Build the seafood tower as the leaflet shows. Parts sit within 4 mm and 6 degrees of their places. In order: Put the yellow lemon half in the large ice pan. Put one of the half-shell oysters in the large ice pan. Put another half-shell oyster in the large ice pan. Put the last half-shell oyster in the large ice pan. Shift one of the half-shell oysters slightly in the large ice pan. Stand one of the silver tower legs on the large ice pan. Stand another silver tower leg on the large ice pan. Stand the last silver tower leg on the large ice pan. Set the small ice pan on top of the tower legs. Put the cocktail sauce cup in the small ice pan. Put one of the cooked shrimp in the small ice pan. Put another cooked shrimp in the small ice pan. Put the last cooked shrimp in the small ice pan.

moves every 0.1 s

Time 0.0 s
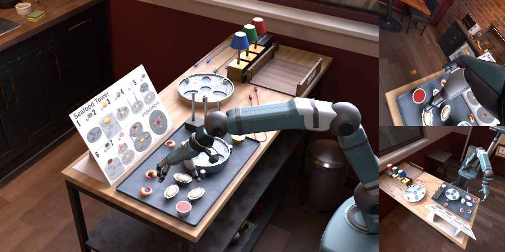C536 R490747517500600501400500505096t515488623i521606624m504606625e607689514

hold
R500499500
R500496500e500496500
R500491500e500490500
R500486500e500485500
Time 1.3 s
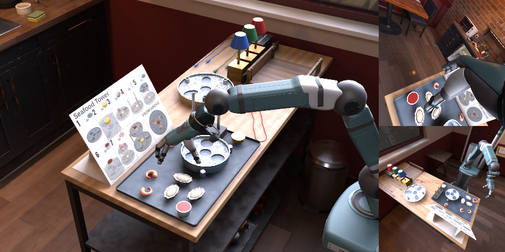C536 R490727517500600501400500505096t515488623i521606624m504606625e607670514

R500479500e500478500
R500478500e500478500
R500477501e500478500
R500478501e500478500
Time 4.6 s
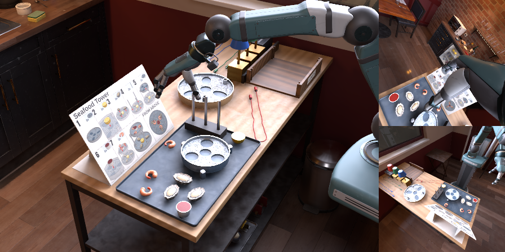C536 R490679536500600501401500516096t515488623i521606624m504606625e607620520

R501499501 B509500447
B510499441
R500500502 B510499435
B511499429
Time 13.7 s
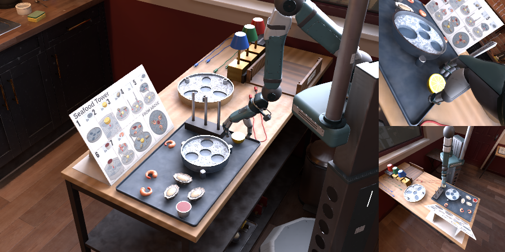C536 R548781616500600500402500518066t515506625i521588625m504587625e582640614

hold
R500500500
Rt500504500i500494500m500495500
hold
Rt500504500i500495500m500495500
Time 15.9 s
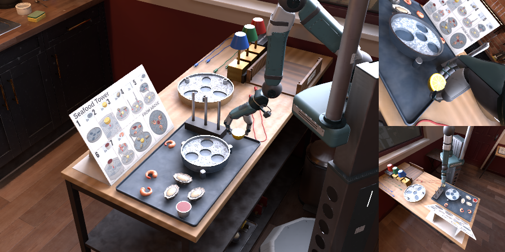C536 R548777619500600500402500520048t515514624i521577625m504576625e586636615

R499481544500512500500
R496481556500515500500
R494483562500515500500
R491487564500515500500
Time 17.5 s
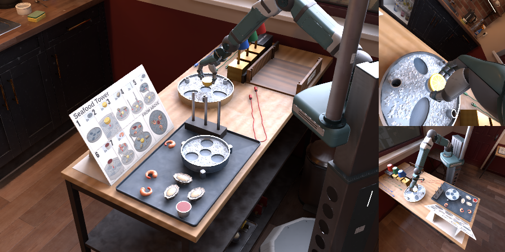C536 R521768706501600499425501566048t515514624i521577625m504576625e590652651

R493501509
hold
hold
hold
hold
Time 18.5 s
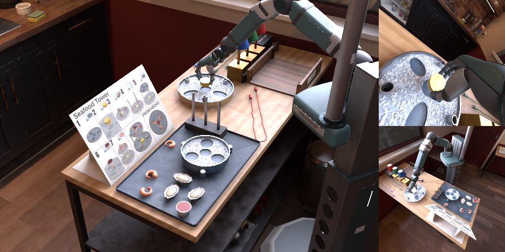C536 R519772709500600500425500566048t515514624i521577625m504576625e589655652

R502518500
R501515500
R501512500t500506500i499495500m500497499
R500506500t500502500i500498500m500499500
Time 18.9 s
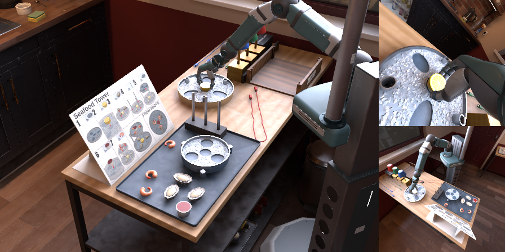C536 R519778709500600500425500566048t515513624i521577625m504576625e588660654

Rt500499500i500501500m500501500
Rt500497500i500504500m500504500
Rt500496500i500505500m500506500
Rt500494500i500507500m500509500
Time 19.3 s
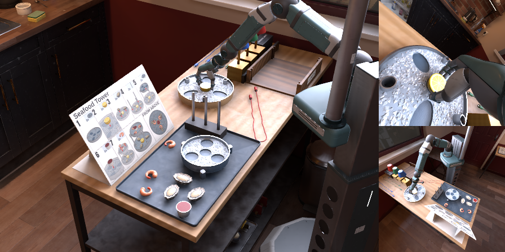C536 R519778709500600500425500566056t515510625i521581625m504580625e588660654

Rt500497500i500505500m500506500
Rt500499500
Rt500501500
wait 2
R500496500
R500490500
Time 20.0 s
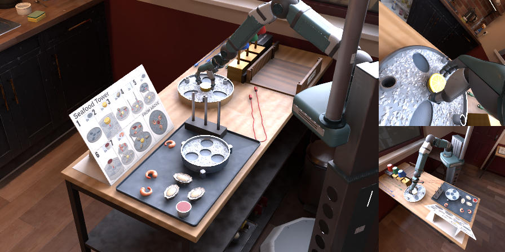C536 R519778709500600500425500566062t515508625i521585625m504585625e588660654

R500481500
R501476500
R501479499
R500485500
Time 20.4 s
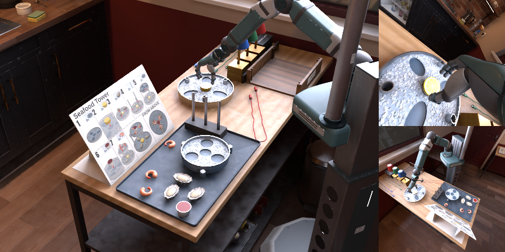C536 R519770709500600500425500566062t515508625i521585625m504585625e590654652

hold
hold
R500500500
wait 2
Rt500498500i499503500m500495499
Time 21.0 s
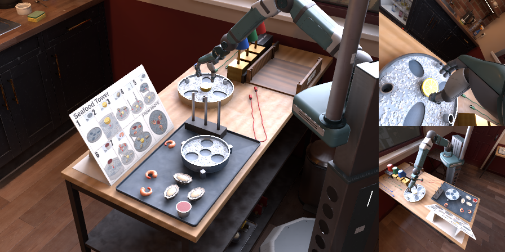C536 R519768709500600500425500566062t515508625i521585625m504585625e590653651

Rt500492501i498510501m500481490
Rt500485500i496513500m501463470
Rt500483498i495516498m502465455
Rt500488498m502480461
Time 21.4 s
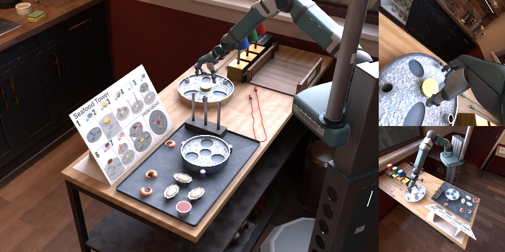C536 R519768709500600500425500566065t515494625i517599625m505549597e590653651

hold
Rt500497499
Ri500501500
Rm500500499
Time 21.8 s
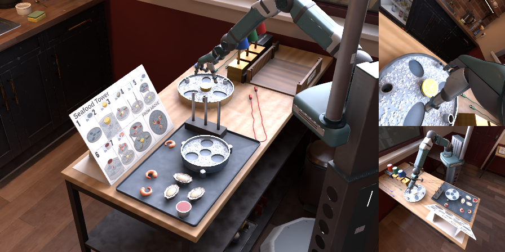C536 R519768709500600500425500566072t515488623i515605624m506544575e590653651

hold
R501499500t500510502i500494502
R500493499t500517502i500488502
R500484496499501501500t500516501i500488501
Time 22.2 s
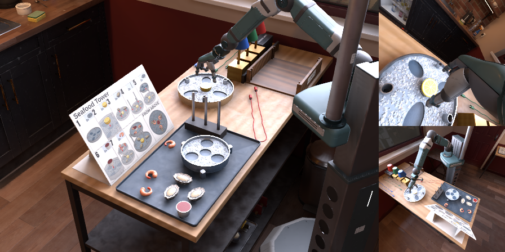C536 R519766709500600500425500566056t515499625i515597626m506544574e591652651

R498469490t500511500i500489500
R497457483498501502500t500510500i500490500
R495452471498500503500t500507500i500490500
R493454460498499503500i500498500
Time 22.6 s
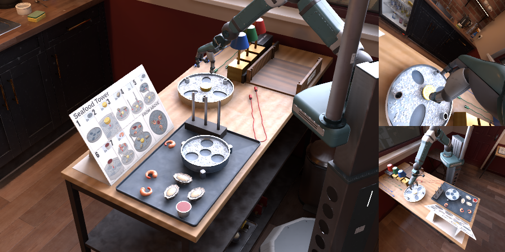C536 R517749700496600498426498567038t515511625i516584626m506544574e595641644

R490461450497497503500t500508500i500496500m500500497
R488470444497495502500t500499500i500499500m500499500
R487480439497494502500t500502500i500494500m500500499
R487487437497494502500i500499500m500500502
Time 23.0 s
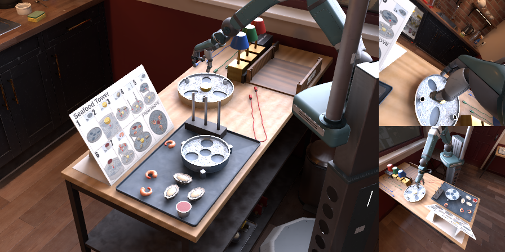C536 R512738678493600494421498562034t515513625i516581626m506543573e599631632

R486493435497493503500t500505499i500496499m500500499
R486497434496493502500t500498500i499501500m500500501
R486502434496493502500
R486504434496492502500i500502500
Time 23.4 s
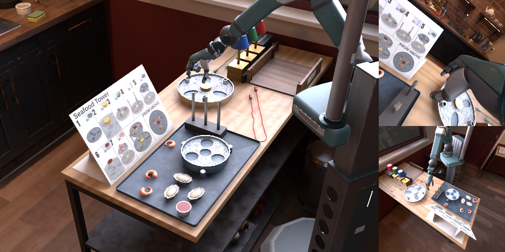C536 R506737652490599489416498553034t515513625i515581626m506543574e599627622

R486508434496492502500
R486510434496492502500
R487512435496492502500
R487513435496492502500
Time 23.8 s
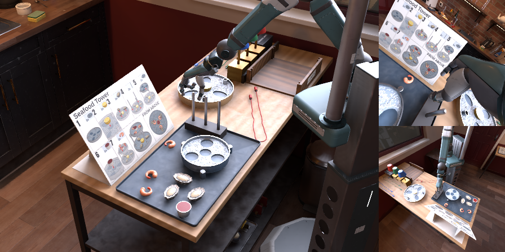C536 R500741625489598483410498544035t515512625i515581625m506543574e595628614

R487515435496493502500
R487517436496493502500
R487518437496493501500
R487519436496493501500
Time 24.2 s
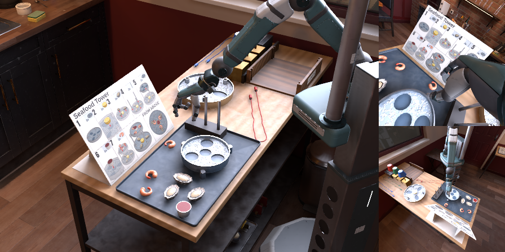C536 R495748600490597476406498534035t515512625i515581625m506543574e589633605

R487520437495494501500
R487521438495494501500
R488523438496494501500
R488524439496494501500
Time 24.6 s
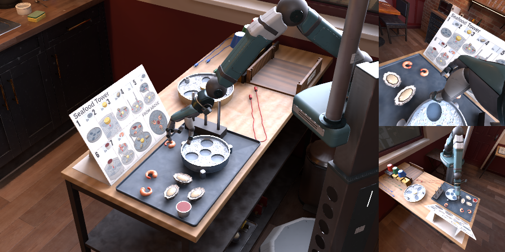C536 R489757575491595470403499526035t515512625i515581625m506543574e581641596

R488525439495495501500
R488525440495495501500
R489525445496496501500
R490523452496496500500
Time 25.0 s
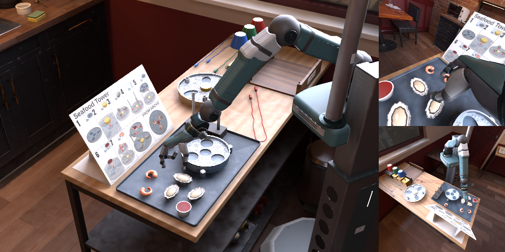C536 R483767552493593464402500519035t515512625i515581625m506543574e574653585

R493517465
R496511479498499501500
R499505490
hold
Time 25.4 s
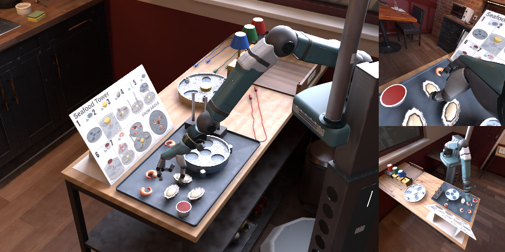C536 R482771543493592462402500517035t515512625i515581625m506543574e572660580

R500500500500500500500
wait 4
R501504499
R501511498
R500520497
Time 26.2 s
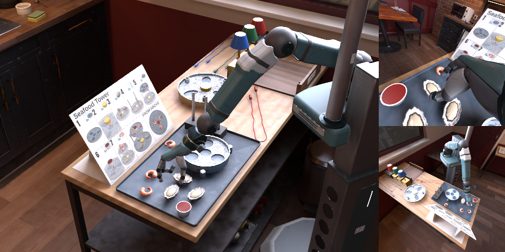C536 R482774543493592462402500517035t515512625i515581625m506543574e571661579

R500525496500499500500
R500523496
R501516497
R501508499
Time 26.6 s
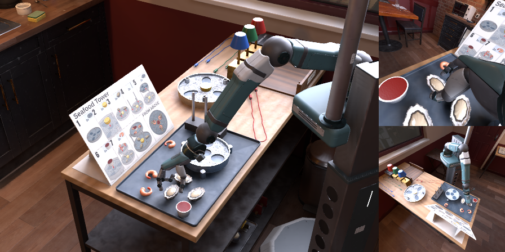C536 R482782542494592462401500516035t515512625i515581625m506543574e569668578

hold
hold
Rt500505500i500495500
hold
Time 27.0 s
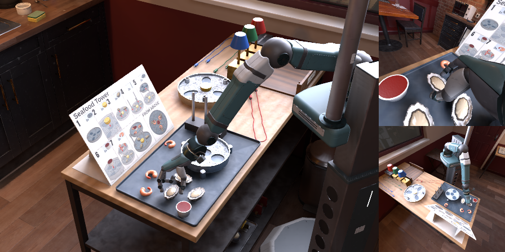C536 R482783542494592462401500517032t515514625i515579625m506543574e569669578

Rt500505500i500495500
Rt500504500i500495500
Rt500504500i500495500
Rt500501500i500499500
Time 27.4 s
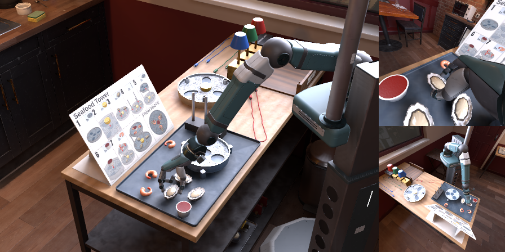C536 R482783542494592462401500517028t515517625i515576625m506543574e569669578

Rm500500499
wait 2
R499499499504496500500m500500499
R499499499508491499500
R499499497514485499500
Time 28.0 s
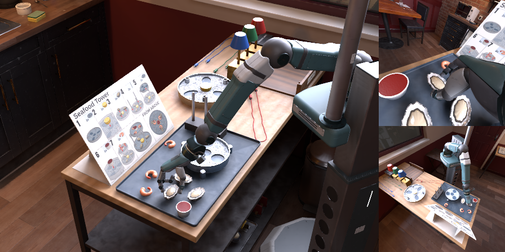C536 R482783542496594466401500511028t515517625i515576625m506544573e569669578

R499499497517480500500t500502500i500498500
R499499497515481501500
R500500498510487501500
R501500499505493501500
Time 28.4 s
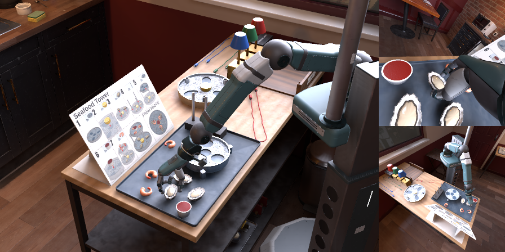C536 R482783541502599485401500487028t515517625i515576625m506544573e569670577

hold
hold
hold
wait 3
Rt500505499i500495499m500500499
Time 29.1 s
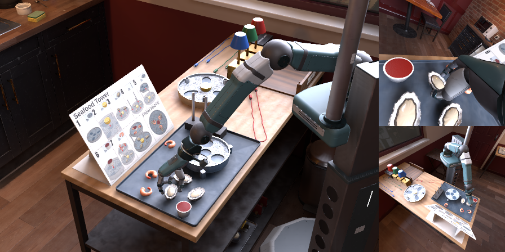C536 R482783541502599487401500484028t515517625i515576626m506544573e569670577

R500499500t500507499i501493499m500500497
R500492501t500508499i501492499
R499483504m500500497
R498478515500502500500m500500497
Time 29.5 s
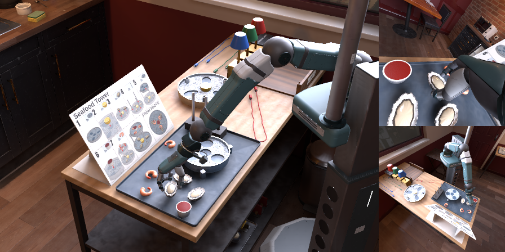C536 R481779542502599487401500485026t515518625i515575625m506544569e569668577

R496477529500505499500m500500497
R495474544500507499500t501507499m500500497
R496472554500509500500
R497471559500510500500
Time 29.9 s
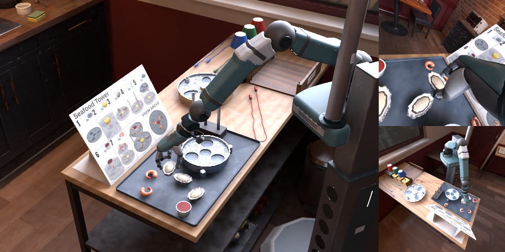C536 R480768561500599487400500496026t515518625i515575625m506544566e571658585

R499473560500510500500m500501498
R500474561501510500500
R501475562501510500500
R501476562501510499500
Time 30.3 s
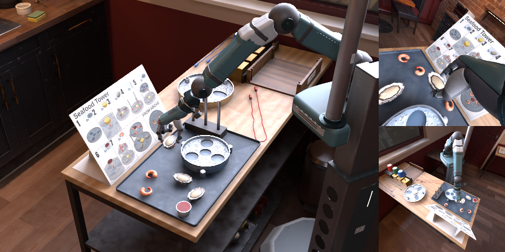C536 R481758585498599487400500510027t515518625i515575625m506545564e575648596

R502477563500510499500
R503478564500511500500
R504480565500511500500
R505481564500511500500
